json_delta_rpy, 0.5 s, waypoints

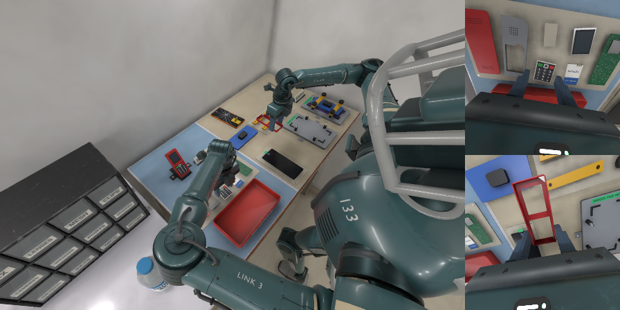R 367 -369 107, 1 0 -100, -30 -95 0, 47. L 437 -34 46, -1 1 -100, -35 -94 0, 50. Base. Camera 233 295 715, 29 -56 -78, -89 -45 0

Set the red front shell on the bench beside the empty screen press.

{"right": {"position": {"x": -74.5, "y": -15.0, "z": -51.2}, "rotation": {"roll": 0.1, "pitch": 0.5, "yaw": 0.4}, "grip": 0.41}, "left": {"position": {"x": -0.1, "y": 0.0, "z": 0.1}, "rotation": {"roll": 0.0, "pitch": -0.1, "yaw": 0.0}}, "base": {"forward": 0.2, "left": -0.2, "turn_left": 0.0}}
